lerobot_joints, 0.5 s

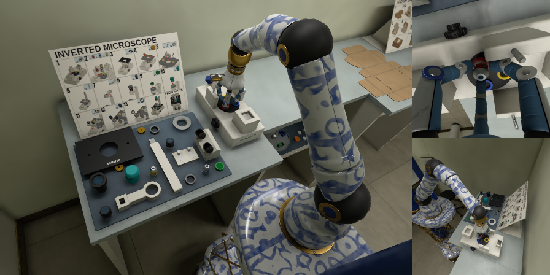R joints -16 40 -27 93 22 53 21, 564 -28 100, 0 0 -100, 76 -64 0, 30, tips 0 -23 146, 20 11 146, -20 11 146. Torso joints 578. Base. Camera 14 436 754, 50 -37 -78, -44 -89 14
{"j1.pos": -16.1, "j2.pos": 39.5, "j3.pos": -27.5, "j4.pos": 92.5, "j5.pos": 21.6, "j6.pos": 53.2, "j7.pos": 21.0, "grip.pos": 21, "thumb_x.pos": 0.0, "thumb_y.pos": -22.7, "thumb_z.pos": 146.1, "index_x.pos": 20.2, "index_y.pos": 11.4, "index_z.pos": 146.2, "middle_x.pos": -20.0, "middle_y.pos": 11.4, "middle_z.pos": 146.4, "t1.pos": 577.9, "forward.pos": 0.0, "left.pos": 0.0, "turn_left.pos": 0.0}

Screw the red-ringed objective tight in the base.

{"j1.pos": -15.8, "j2.pos": 39.4, "j3.pos": -27.1, "j4.pos": 92.6, "j5.pos": 21.3, "j6.pos": 53.2, "j7.pos": 19.4, "grip.pos": 12, "thumb_x.pos": 0.0, "thumb_y.pos": -18.2, "thumb_z.pos": 146.1, "index_x.pos": 15.7, "index_y.pos": 8.9, "index_z.pos": 146.2, "middle_x.pos": -15.5, "middle_y.pos": 8.9, "middle_z.pos": 146.4, "t1.pos": 577.9, "forward.pos": -0.1, "left.pos": -0.1, "turn_left.pos": 0.0}
